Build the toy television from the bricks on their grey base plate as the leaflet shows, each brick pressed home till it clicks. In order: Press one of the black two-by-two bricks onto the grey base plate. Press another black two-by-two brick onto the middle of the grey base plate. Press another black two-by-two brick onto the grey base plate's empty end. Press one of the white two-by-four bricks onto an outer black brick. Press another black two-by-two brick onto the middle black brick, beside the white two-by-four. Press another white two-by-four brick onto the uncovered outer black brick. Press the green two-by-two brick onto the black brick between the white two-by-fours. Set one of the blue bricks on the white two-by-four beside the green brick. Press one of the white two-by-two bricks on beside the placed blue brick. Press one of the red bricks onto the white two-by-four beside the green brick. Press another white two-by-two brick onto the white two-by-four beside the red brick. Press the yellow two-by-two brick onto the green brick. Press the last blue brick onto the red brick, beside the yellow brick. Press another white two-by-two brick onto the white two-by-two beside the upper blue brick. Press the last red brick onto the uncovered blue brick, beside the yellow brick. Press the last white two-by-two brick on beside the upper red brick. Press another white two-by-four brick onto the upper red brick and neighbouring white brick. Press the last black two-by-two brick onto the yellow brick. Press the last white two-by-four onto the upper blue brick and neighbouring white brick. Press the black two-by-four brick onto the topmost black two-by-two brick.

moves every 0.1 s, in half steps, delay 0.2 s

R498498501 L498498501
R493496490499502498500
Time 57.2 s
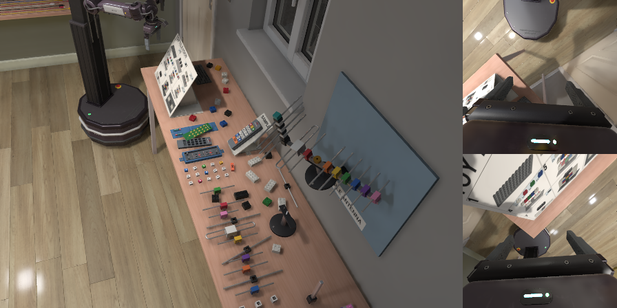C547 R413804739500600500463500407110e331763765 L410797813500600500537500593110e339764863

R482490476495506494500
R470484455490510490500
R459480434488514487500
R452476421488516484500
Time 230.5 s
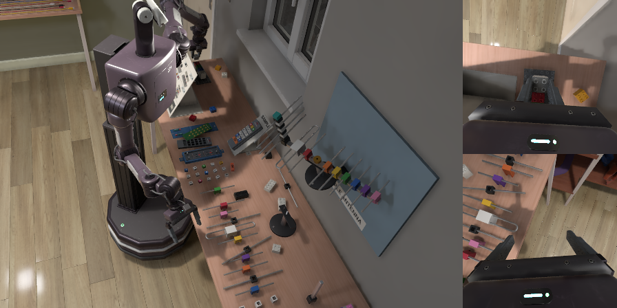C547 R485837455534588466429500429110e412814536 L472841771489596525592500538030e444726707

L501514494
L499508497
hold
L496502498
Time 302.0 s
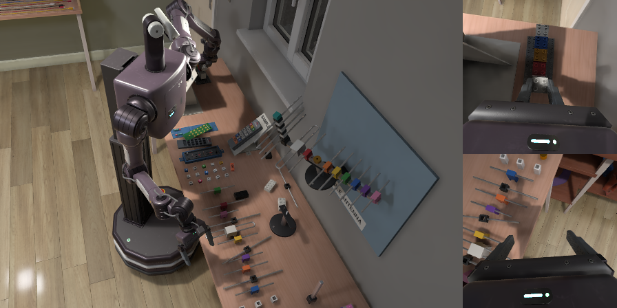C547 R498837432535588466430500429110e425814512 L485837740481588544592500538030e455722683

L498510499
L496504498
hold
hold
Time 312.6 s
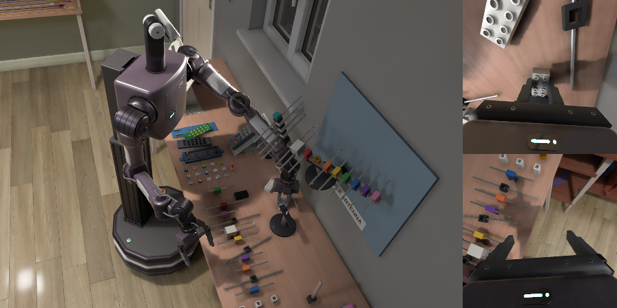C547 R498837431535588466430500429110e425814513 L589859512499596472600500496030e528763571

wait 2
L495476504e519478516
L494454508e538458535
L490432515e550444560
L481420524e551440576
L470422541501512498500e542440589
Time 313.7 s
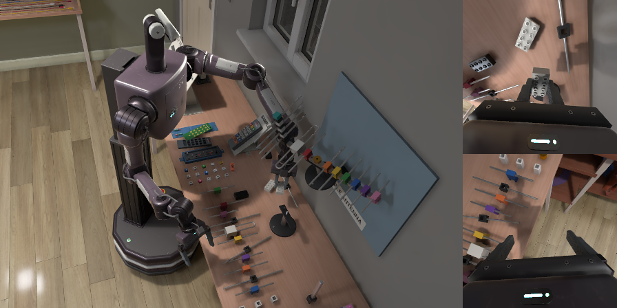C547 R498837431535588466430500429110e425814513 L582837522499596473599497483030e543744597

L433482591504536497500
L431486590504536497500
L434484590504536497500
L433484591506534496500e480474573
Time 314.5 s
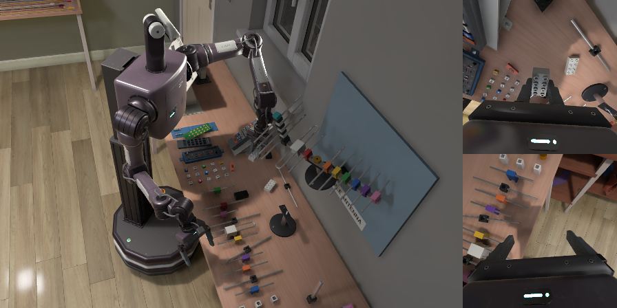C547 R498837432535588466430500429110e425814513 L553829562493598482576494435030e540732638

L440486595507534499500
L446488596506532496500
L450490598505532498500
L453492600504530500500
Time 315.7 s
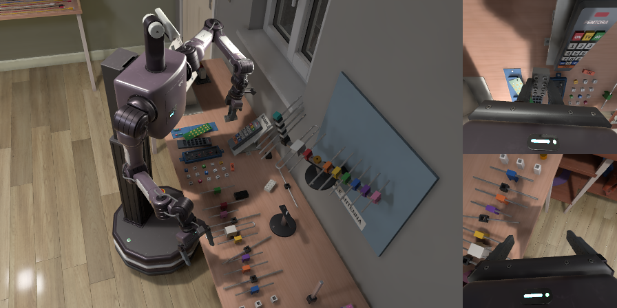C547 R498837432535588466430500429110e425814513 L525824618489599494524497403030e496742682

L483498541501510498500e455492513
L476498560503516499500e437484513
L468498585503522499500e417466509
L462498600503526499500e411444502
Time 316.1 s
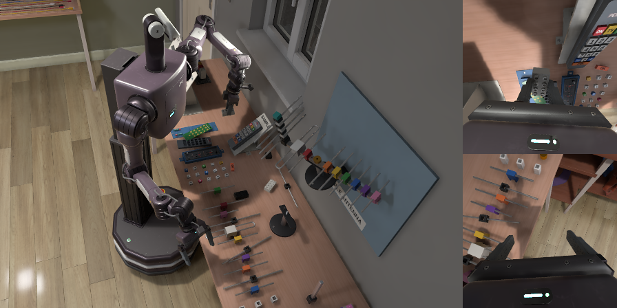C547 R498837432535588466430500429110e425814513 L522824629490599496515497401030e485740685

L460498603504530502500e421430496
L462498604505534503500e439422487
L465498603505536503500e460420477
L465498603507536504500e467430476
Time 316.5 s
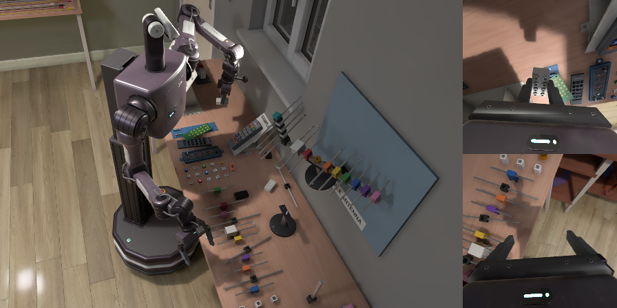C547 R498837432535587466430500429110e425814513 L514824651488599501494500400030e466729686

L462498604506536505500
L461498606504536505500
L462500604504536505500
L462500604506536505500
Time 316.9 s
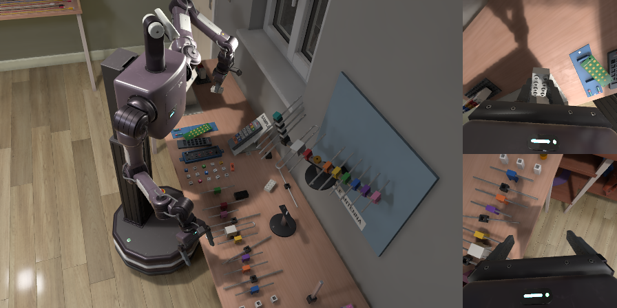C547 R499837432535588466430500429110e425815513 L506824675486599508467503406030e458714681

L463498602504536505500e486484488
L463498602504536505500e487488491
L463498602504538505500e495488493
L463498602504538505500e502490496
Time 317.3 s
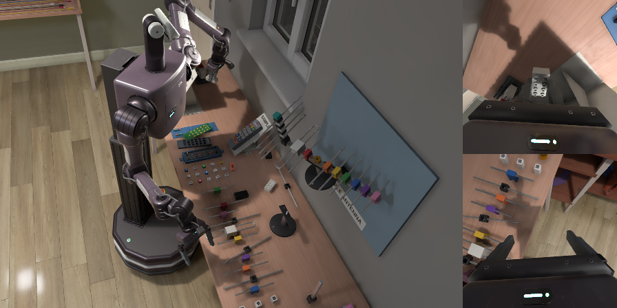C547 R499837432535588466430500429110e425815513 L498824699485598515442504418030e453708678

L463498602502536505500
L463498602502536505500e528486499
L463500602502536505500e551478497
L466504597503536504500e567484501
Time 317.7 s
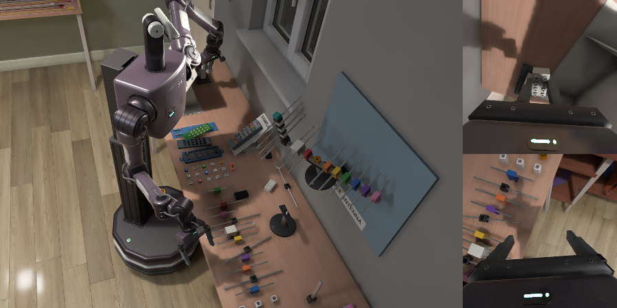C547 R498837432535588466430500429110e425814512 L490824722487597521422503438030e453706677

L470508588503534504500e569498506
L480518561503522504500e558512510
L488530528502508501500e544520511
L495524506e526514507
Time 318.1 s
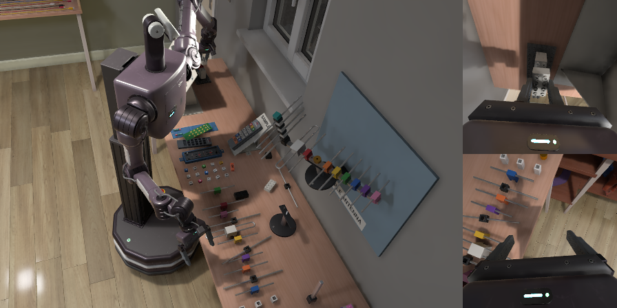C547 R499837432535588466430500429110e425815513 L484826743489596525408500460030e467703677

L496508498
hold
hold
hold
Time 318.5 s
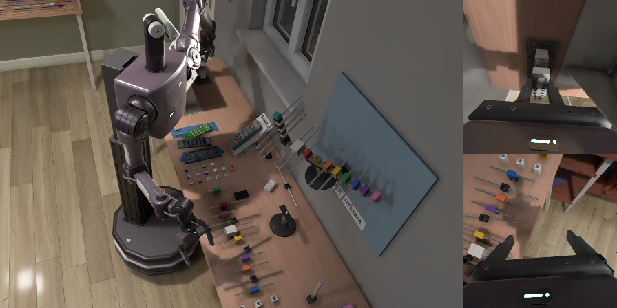C547 R498837432535588466430500429110e425814512 L483830745489596526408500462030e473706679

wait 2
L502512496500502500500e514508503
L503526495e527516505
L502528496e523520507
L501524498
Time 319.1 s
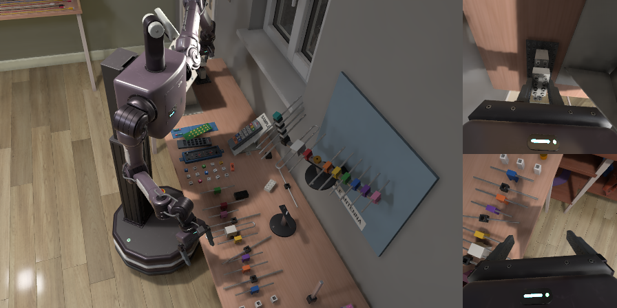C547 R498837432535588466430500429110e425814512 L483831745489596526407500462030e474707679

L498516499
L496508500
L496502498
hold
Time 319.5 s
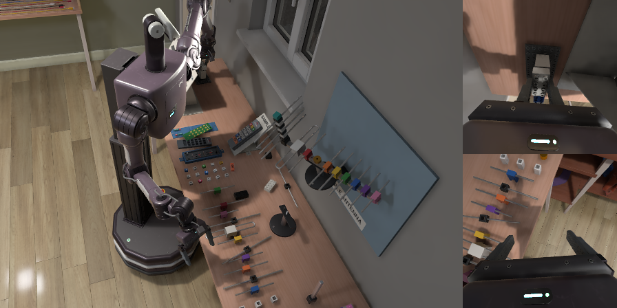C547 R499837432535588466430500429110e425815512 L484837745489596526407500462030e478710680

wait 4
L498500499
L498496499
L496496498
L495498497
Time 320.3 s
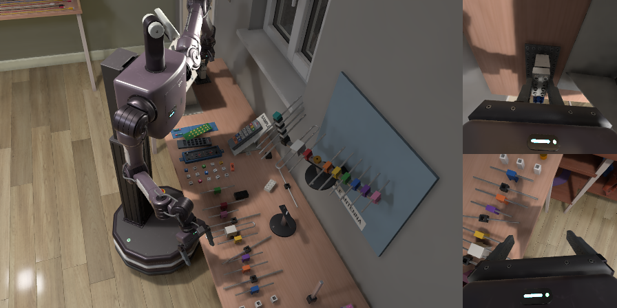C547 R498837432535588466430500429110e425815512 L484837745489596526407500462030e478710680

hold
L496500498
hold
L497502501
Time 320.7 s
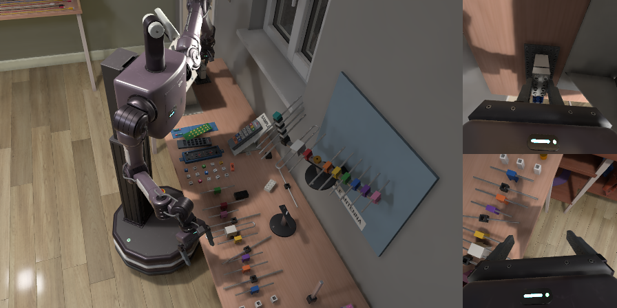C547 R498837432535588466430500429110e425815512 L483837744489596526407500462030e477710680

L497510501
L497516501
L497524501
L497528501
hold
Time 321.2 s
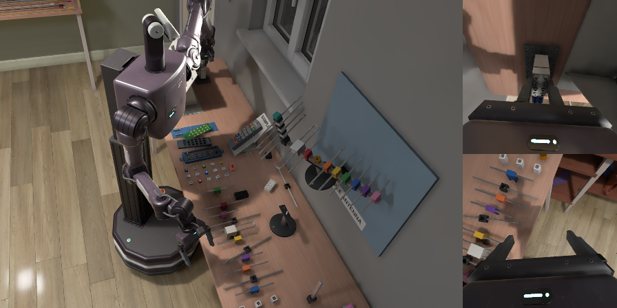C547 R498837431535588466430500429110e425814512 L483838744490596527407500462030e478711681

hold
L499514497
L499504497
L499500497
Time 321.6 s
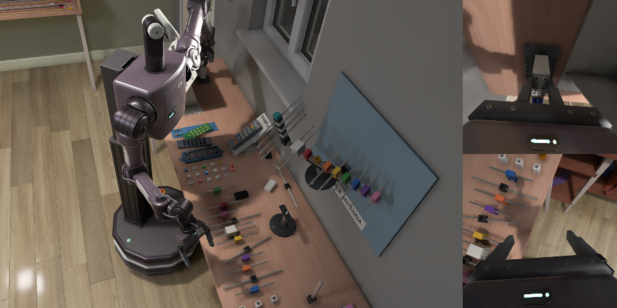C547 R498837431535588467430501429110e425814512 L483838745490596527407501462030e478712681

hold
hold
L499500497498500499520
hold
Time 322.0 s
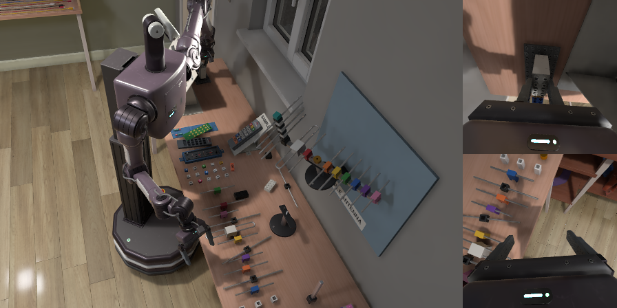C547 R499837432535588466430500429110e425815513 L483838745490596527407500462030e478711681

hold
hold
hold
L496500498
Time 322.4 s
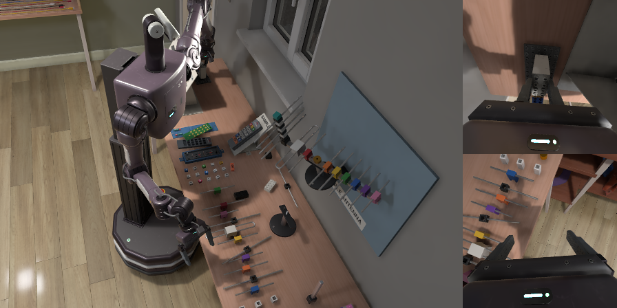C547 R498837432535588466430500429110e425815513 L483838745490596526407500462032e478711681

L496498498
hold
hold
hold
hold
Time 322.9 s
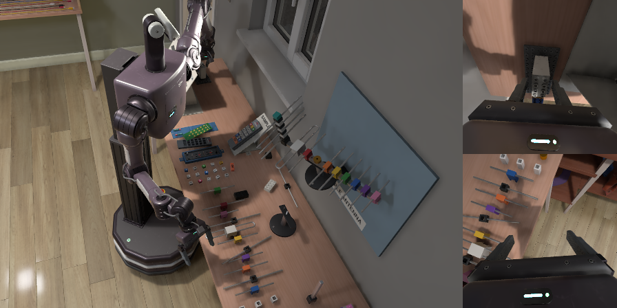C547 R498837432535588466430500429110e425815513 L483838744490596526407500462050e478711681

hold
L496498500
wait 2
L498500499
hold
L498496499
L498476499
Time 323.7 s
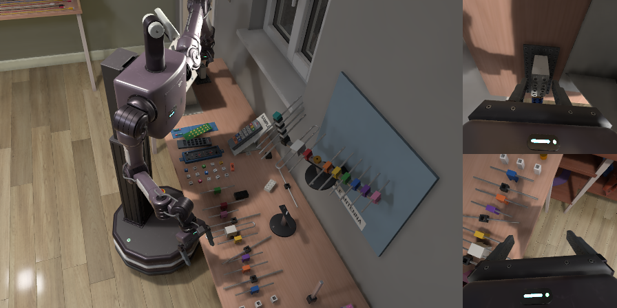C547 R498837432535588466430500429110e425815512 L483839744490596526407500462050e478711681

L499456493e486470488
L507448470498500499500e481456481
L517450441496502500500e484448474
L527470417494502499500e489456474
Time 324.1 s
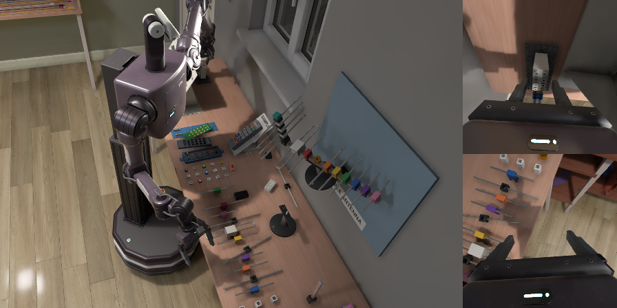C547 R498837432535588466430500429110e425815512 L483832743490596526407500462050e476707679

L532496402492502498500e492470480
L533508396492502498500e496478487
L533508396492502498500e497482489
L533506396492502498500e496488491
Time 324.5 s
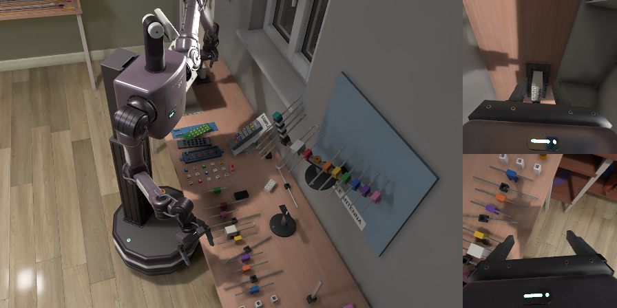C547 R498837432535588466430500429110e425815513 L490828724491597521407499464050e473698674

L535506392492502498500e496494494
L534506394492502498500e501498498
L533508396490502497500e504502502
L534508394490502497500e505508507
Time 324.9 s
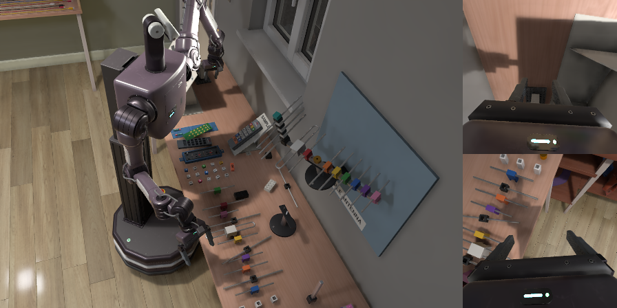C547 R498837432535588466430500429110e425815513 L498829700493598516406499465050e472694671

L534506394492502498500e509512509
L533506396493502496500e512518511
L534508394492502498500e519526516
L533506396492502498500
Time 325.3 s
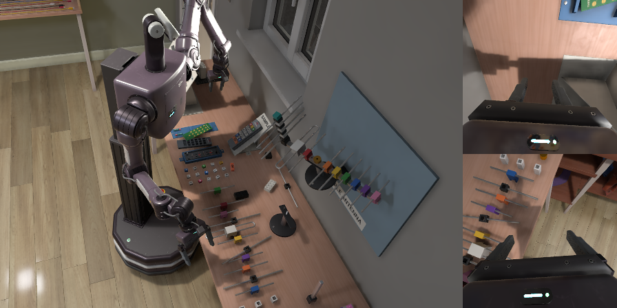C547 R498837432535588466430500429110e425814512 L506831677495599510406498467050e474696672

L532504395492502498500
L532502395493502496500
L530502394495502497500
L528500393496504498500
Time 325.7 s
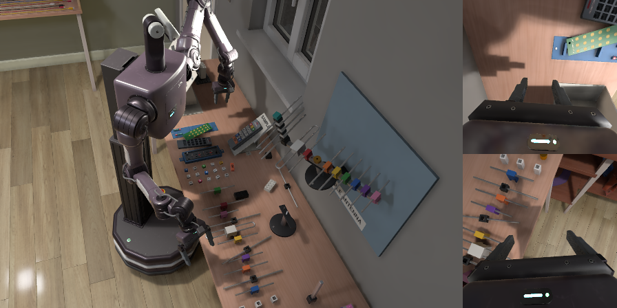C547 R498837432535588466430500429110e425815513 L514833653496600504405498469050e479702676

L527498395496504498500
L525496394
L524496400499502497500
L518496426
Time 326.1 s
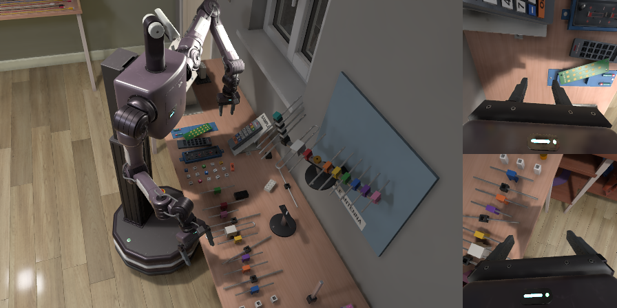C547 R498837432535588466430500429110e425815513 L521833630498600501404498471050e490717680

L510496458499502497500
L506496471
L505498473
L507498472
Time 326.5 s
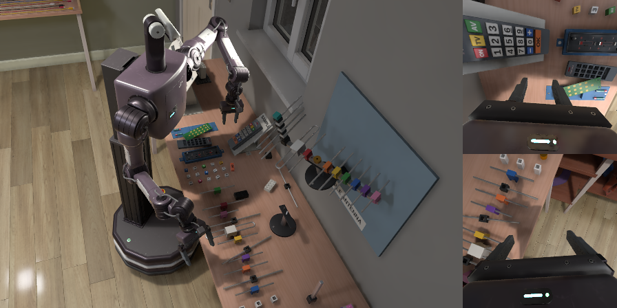C547 R499837432535588466430500429110e425814513 L525832616499600500404500472050e500738680

L508498471500502500500e527540482
L507498470e529526483
L508496471e532512481
L509494469500502500500e539498477
